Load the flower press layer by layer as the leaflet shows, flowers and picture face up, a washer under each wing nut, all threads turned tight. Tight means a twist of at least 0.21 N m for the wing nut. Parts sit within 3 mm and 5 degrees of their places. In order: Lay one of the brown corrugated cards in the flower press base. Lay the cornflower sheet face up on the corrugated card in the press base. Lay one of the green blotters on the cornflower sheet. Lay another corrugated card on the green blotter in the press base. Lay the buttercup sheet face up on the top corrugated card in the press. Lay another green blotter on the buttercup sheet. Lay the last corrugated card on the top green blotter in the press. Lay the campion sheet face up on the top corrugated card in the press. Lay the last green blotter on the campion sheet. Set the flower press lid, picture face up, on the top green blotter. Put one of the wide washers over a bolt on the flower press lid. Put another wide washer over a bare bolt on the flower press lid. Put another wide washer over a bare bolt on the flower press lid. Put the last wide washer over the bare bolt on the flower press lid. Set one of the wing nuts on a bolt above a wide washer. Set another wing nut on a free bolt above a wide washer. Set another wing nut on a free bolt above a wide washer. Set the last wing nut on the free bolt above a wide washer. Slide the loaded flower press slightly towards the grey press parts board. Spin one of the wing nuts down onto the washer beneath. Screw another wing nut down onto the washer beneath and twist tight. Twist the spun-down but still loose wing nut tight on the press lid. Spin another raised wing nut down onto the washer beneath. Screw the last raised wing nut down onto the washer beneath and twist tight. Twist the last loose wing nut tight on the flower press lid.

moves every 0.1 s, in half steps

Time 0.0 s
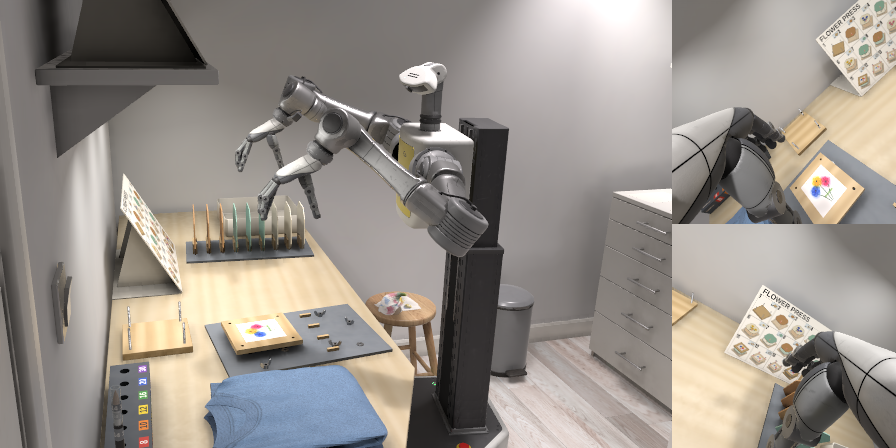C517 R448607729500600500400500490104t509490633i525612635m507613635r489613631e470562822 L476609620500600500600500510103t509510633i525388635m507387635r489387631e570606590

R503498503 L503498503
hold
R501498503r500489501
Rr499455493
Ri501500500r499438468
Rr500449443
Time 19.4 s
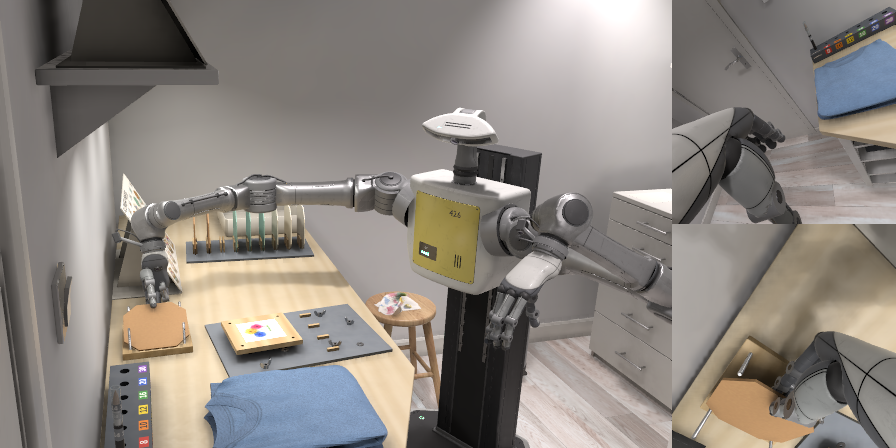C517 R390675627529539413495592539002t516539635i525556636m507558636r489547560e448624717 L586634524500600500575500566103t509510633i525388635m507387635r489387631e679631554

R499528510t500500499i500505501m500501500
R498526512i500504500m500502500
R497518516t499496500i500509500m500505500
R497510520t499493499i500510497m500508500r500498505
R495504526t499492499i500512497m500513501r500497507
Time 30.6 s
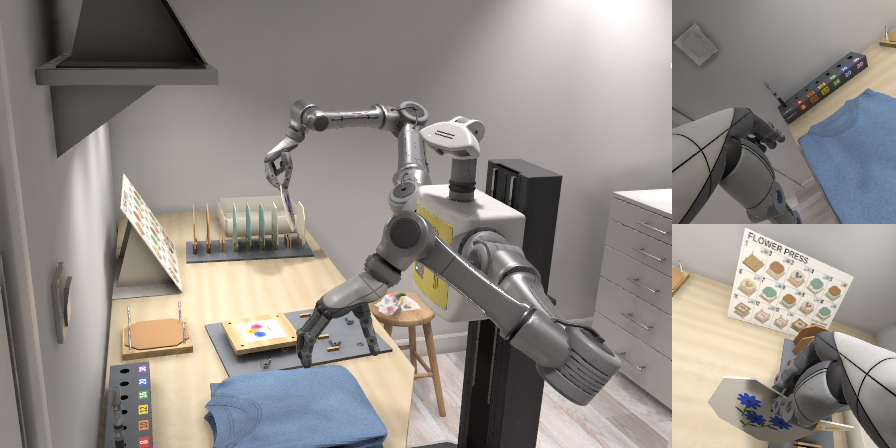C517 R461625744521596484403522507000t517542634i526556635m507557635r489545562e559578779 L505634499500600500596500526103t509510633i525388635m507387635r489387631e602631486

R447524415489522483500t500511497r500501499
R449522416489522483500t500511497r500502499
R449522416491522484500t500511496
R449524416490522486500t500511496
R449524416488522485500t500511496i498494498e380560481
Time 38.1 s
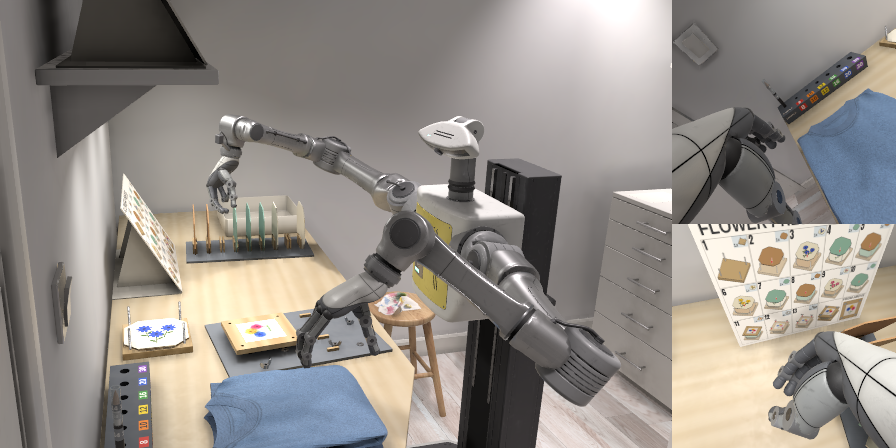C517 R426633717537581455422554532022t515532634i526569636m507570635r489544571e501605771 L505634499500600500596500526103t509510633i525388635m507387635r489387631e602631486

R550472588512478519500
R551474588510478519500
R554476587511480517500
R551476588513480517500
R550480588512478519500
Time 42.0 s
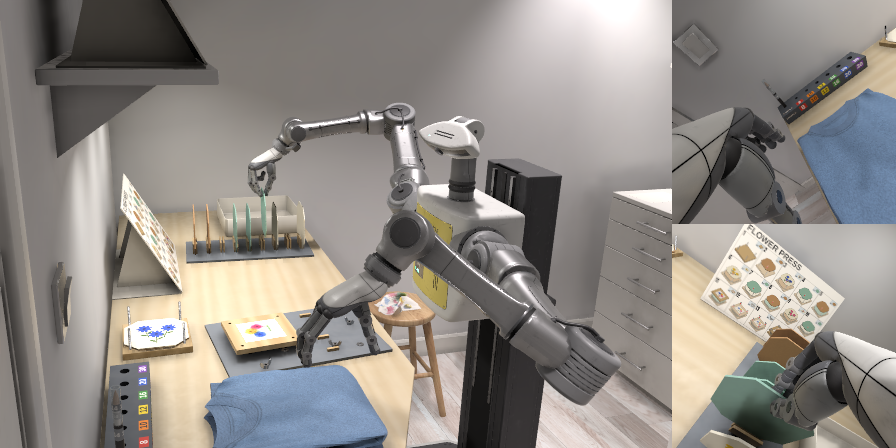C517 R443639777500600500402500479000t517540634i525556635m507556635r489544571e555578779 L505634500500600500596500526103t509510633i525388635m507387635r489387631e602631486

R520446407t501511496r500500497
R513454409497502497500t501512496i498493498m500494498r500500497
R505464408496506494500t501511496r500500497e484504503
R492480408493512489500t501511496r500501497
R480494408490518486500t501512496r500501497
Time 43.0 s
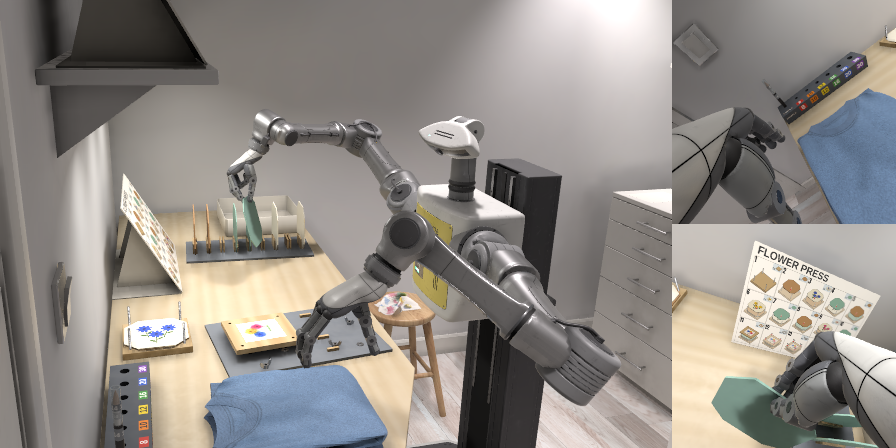C517 R436630726519597485402520505000t517540634i525555636m506555635r489545561e522595780 L505634499500600500596500526103t509510633i525388635m507387635r489387631e602631486

R456524408487528478500t500512496e375572458
R456524408488530479500t500512496
R457524406488530479500t500512496
R457526406487528478500t500512496
R458526409487528478500t500512496
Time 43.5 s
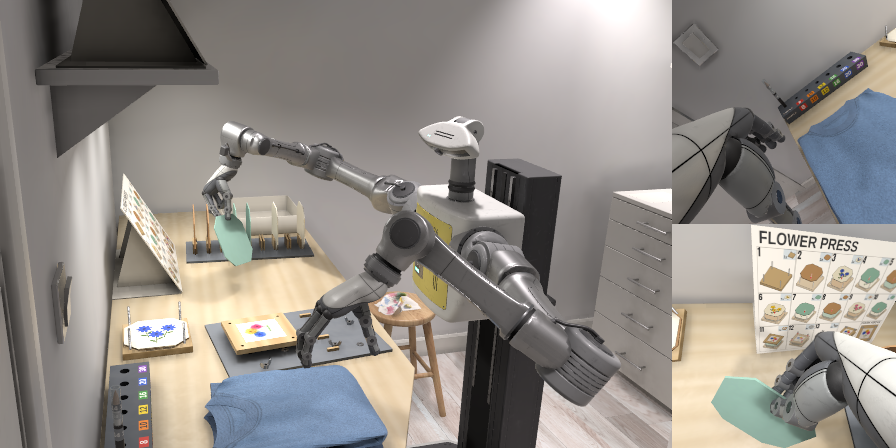C517 R423638697534587464415545528000t517541634i525555636m507555635r489546560e492611765 L505634499500600500596500526103t509510633i525388635m507387635r489387631e602631486

R457526411487530478500t500512496
R458526409486530480500t500512496
R458526409488530481500t500512496
R458526409488530479500t500512496
R458526409487528478500t499512496
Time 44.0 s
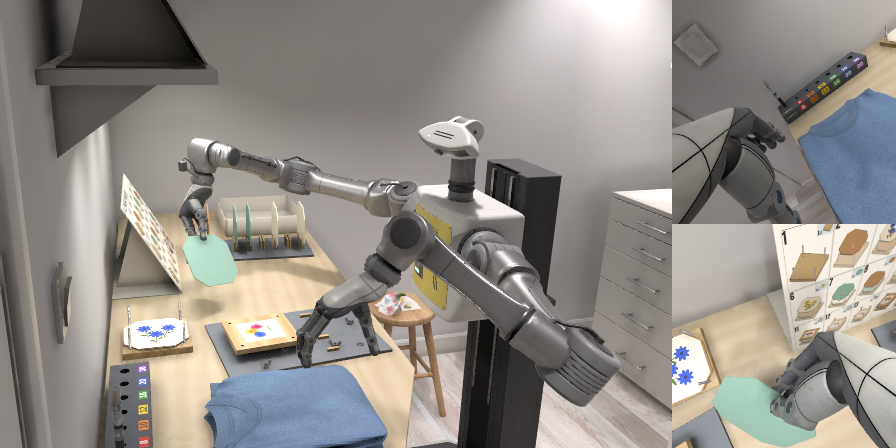C517 R411645670538574444437565543000t517541634i525555636m507555635r489546560e473618744 L505634499500600500596500526103t509510633i525388635m507387635r489387631e602631486

R458526409486530480500t499512496
R459526411486530480500t499512496
R461526412486530480500t499512496
R459526411488530481500t499512496
R460526409488530481500t499512496
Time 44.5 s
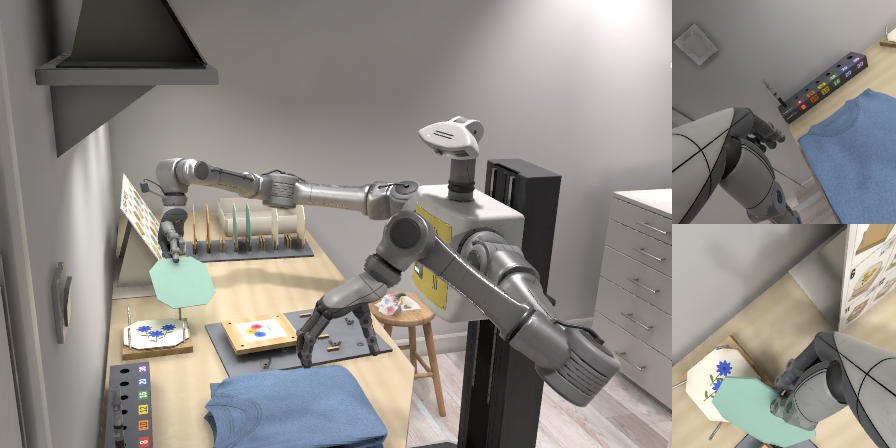C517 R399652644534558426466581548000t517541634i525555636m507555635r489546560e463623720 L505634499500600500596500526103t509510633i525388635m507387635r489387631e602631486

R460524409486530480500t499512496
R463524419488528481500t499512496
R478514450491518488500t499512496
R493502485t499512496
Rt499512496
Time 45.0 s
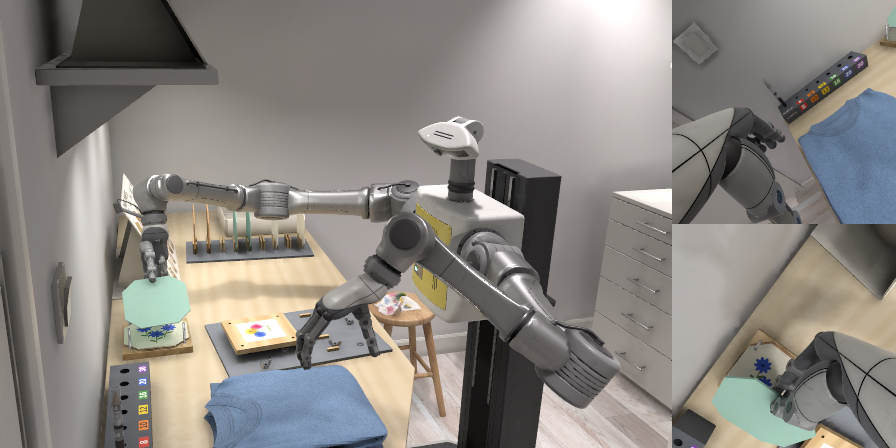C517 R391657626527547416487588545000t517541634i525555636m507555635r489546560e459625700 L505635499500600500596500526103t509510633i525388635m507387635r489387631e602631486

R502496507499502502500t499512496
Rt499512496
Rt499512496
Rt499512496
Rt498512496
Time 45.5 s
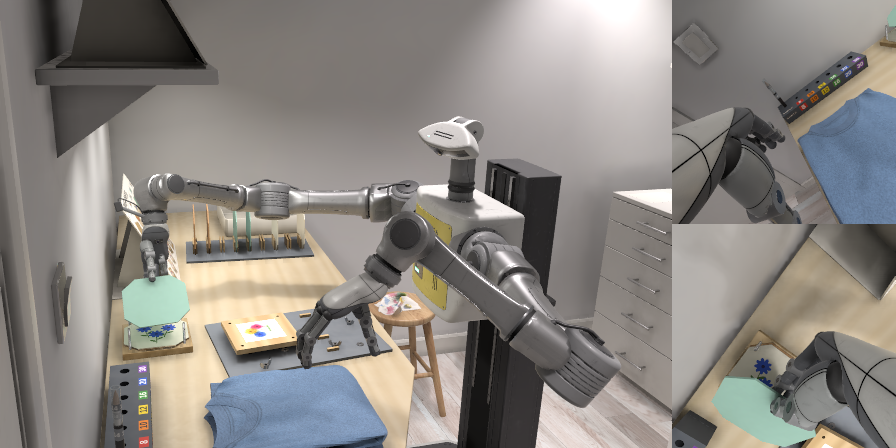C517 R391657626526547416486588545000t517541634i525555636m507555635r489546560e459625701 L505634499500600500596500526103t509510633i525388635m507387635r489387631e602631486

R502498505t498512496
R502498507t498512496
Rt498512496
Rt498512496
Rt498512496
Rt498512496
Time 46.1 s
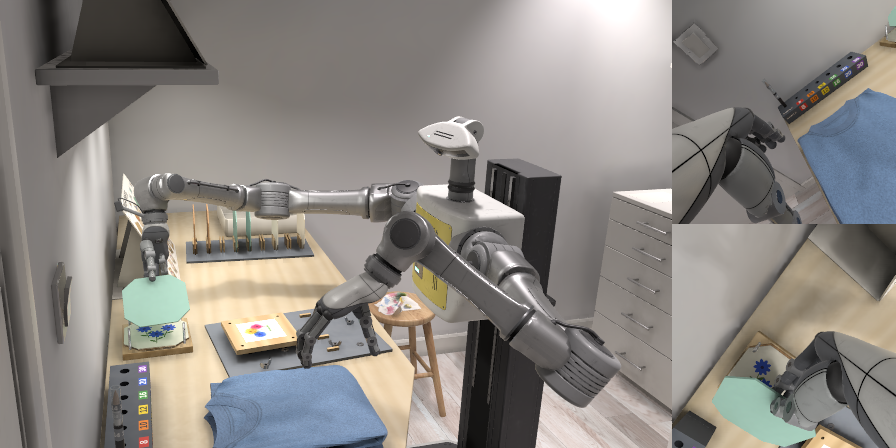C517 R391657627526547416486588545000t517541634i525555636m507555635r489546560e459625701 L505634499500600500596500526103t509510633i525388635m507387635r489387631e602631486

R503504503497502501500t498512496e501502504
R502516507492504506500t498512496m499496498e502518524
R501530509490506505500t498512496e505528529
R502544507493504502500t498512496
R503546503496500501500t498512496
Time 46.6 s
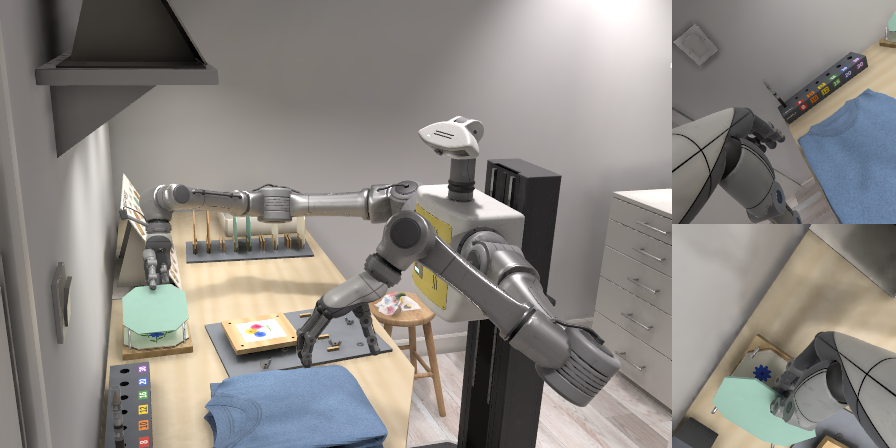C517 R391663628522543413485590541000t517541634i525555636m506555635r489546560e460630707 L505634499500600500596500526103t509510633i525388635m507387635r489387631e602631486

R502542501494500500500t498512496
R502534501492500497500t497512496
R503528503492500497500t497512496i499494498
R502522505494500498500t497512496
R501512504t497512496
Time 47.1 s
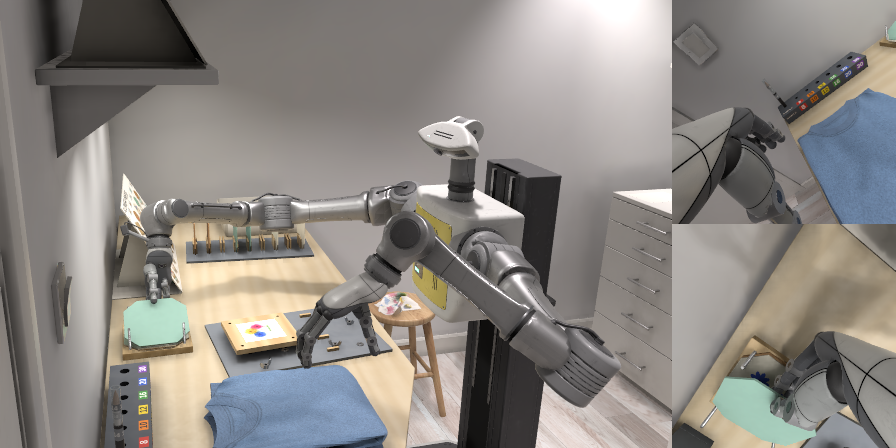C517 R391672628523538410487593535000t517540634i526555636m506555635r489546560e461636708 L505634499500600500596500526103t509510633i525388635m507387635r489387631e602631486

Rt497512496m500497499
Rt497512496
Rt497512496
Rt497512496m500496498
Rt497512496
Rt498507498i499497499m500498499
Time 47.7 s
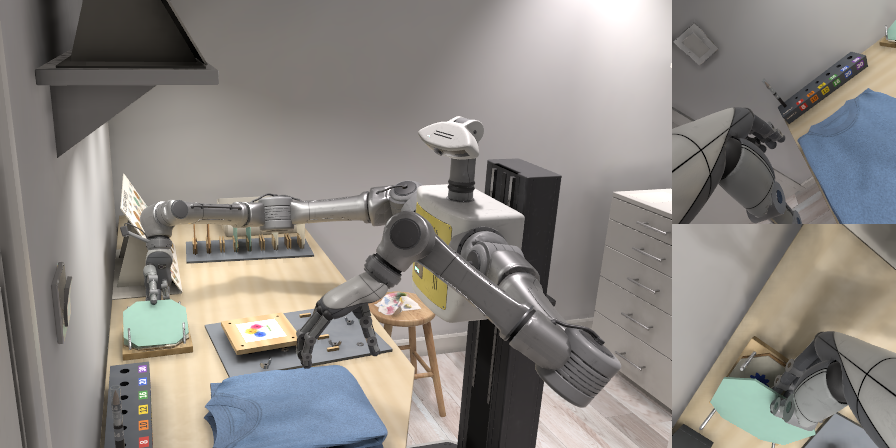C517 R390673628523538410487593536000t517540634i526555636m507556635r489546560e461637708 L505634499500600500596500526103t509510633i525388635m507387635r489387631e602631486

R504500501t500501500i500499500m499500500
R503506503t500499500i500501500m500501500
R500520506m500501500
R499528508i500501500m500501500
R500522513t500499500i500501500m500502500
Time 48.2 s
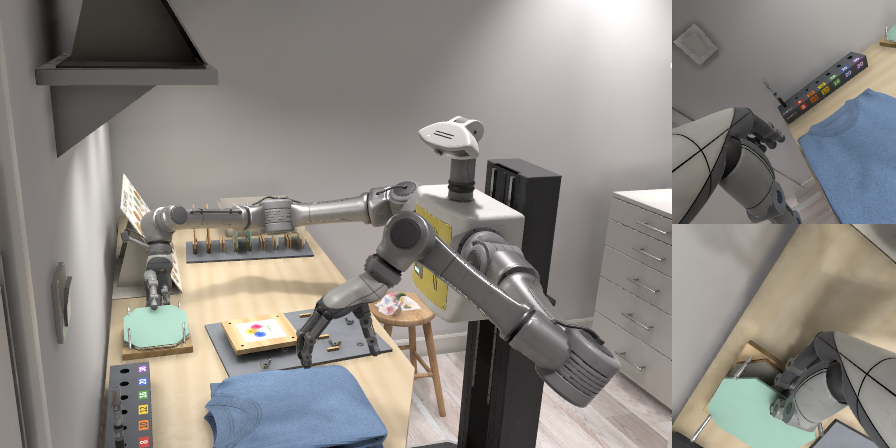C517 R390678629523538410487593535002t517539634i526557636m506557636r489546560e462639708 L505634499500600500596500526103t509510633i525388635m507387635r489387631e602631486

R498514516t499495500i500505500m500505500
R497508520t499492500i499512499m500510500r500498505
R496502522t499492500i500512500m500510500r500499506
R495496526t499496500i500507500r500499506
R492484533t500499500r500499506
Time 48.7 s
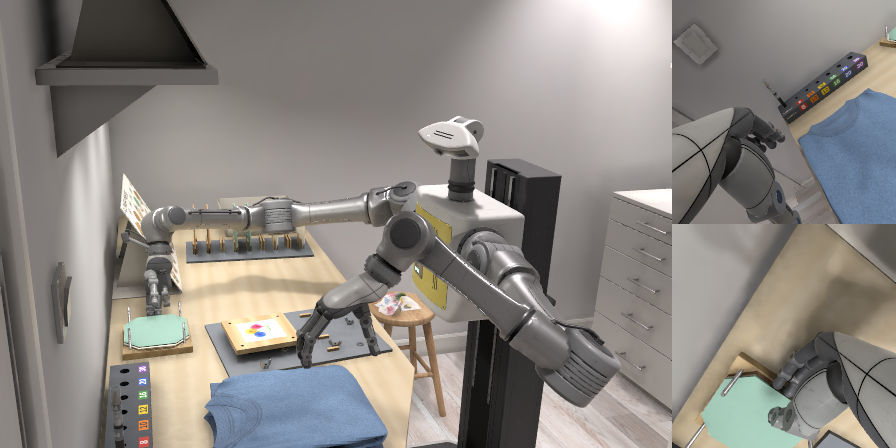C517 R389679634523538410487593535023t515530634i526569636m506569636r489545567e462639710 L505634499500600500596500526103t509510633i525388635m507387635r489387631e602631486

R490468541t500501500
R492448542r500499503
R496420530t500501500
R498404525499498502500
R502410535502494505500
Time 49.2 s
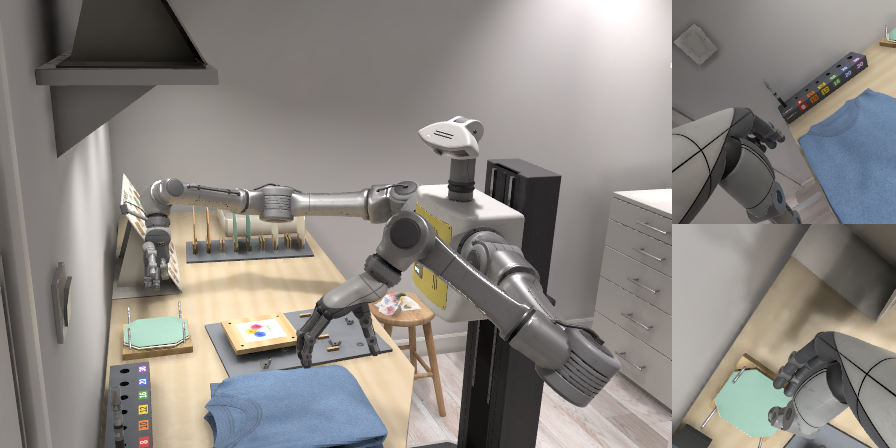C517 R386660643523538410486592535022t515531634i526569636m506569636r489543571e461631713 L505634499500600500596500526103t509510633i525388635m507387635r489387631e602631486

R507424553507486511500
R513436572511480517500e506454536
R514448586514476520500
R516450593513474522500
R517450591513472522500
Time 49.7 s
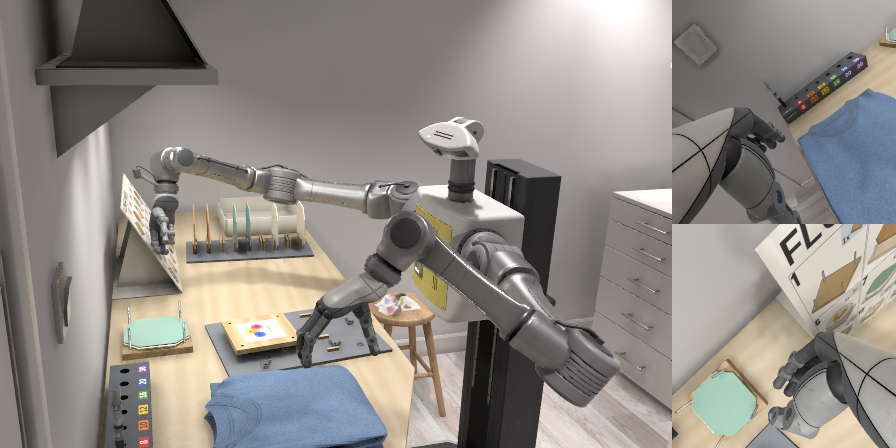C517 R390645665532553422462583540022t515531634i526569636m506569636r489543571e464620725 L505634499500600500596500526103t509510633i525388635m507387635r489387631e602631486

R515452588514474520500
R515454588514474520500
R517456591514474520500
R518458593516474521500
R518462591515474522500
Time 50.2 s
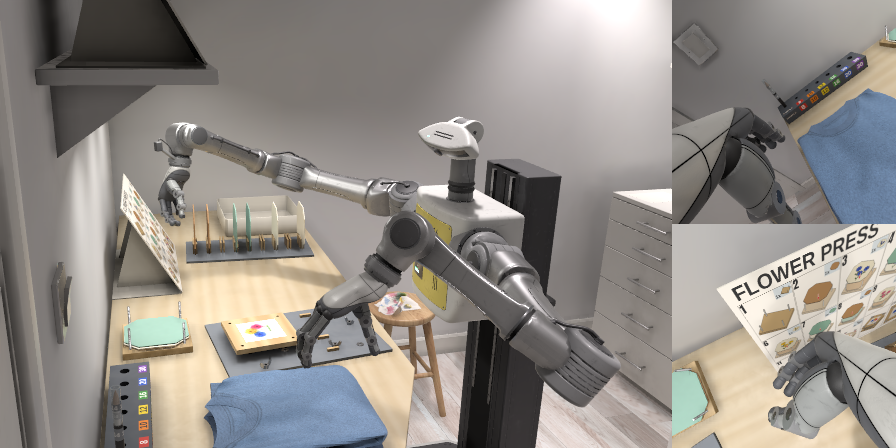C517 R394634690537570439437567539022t515531634i526569636m506569636r489543571e470613738 L505634499500600500596500526103t509510633i525388635m507387635r489387631e602631486

R518466591513474522500
R518470593514474520500
R519472596514474520500e533482546
R521476597514474520500e540480550
R521480597516474521500e542486549
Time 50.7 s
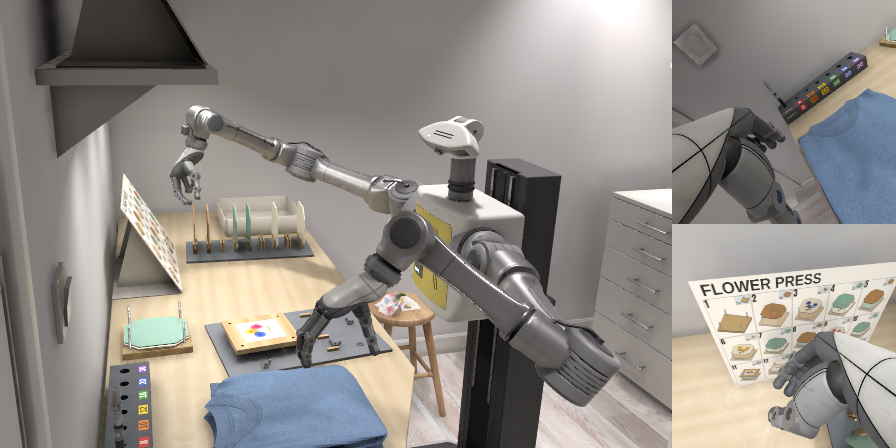C517 R398627717535584459417548528022t515531634i526569636m506569636r489543571e480608752 L505634499500600500596500526103t509510633i525388635m507387635r489387631e602631486

R521484597515474522500e542494549
R519486596513474522500
R519488596514474520500
R515496595513474522500
R510506593513474522500
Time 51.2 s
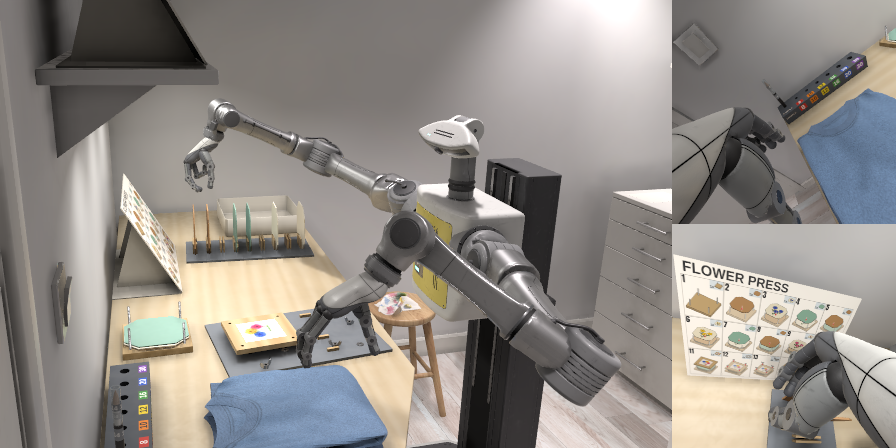C517 R402626744524595478404527511022t515531634i526569636m506569636r489543571e493606766 L505634499500600500596500526103t509510633i525388635m507387635r489387631e602631486

R504518591515472522500
R498530589515472524500
R493540585513472524500
R490546583513470524500
R489556573513472522500
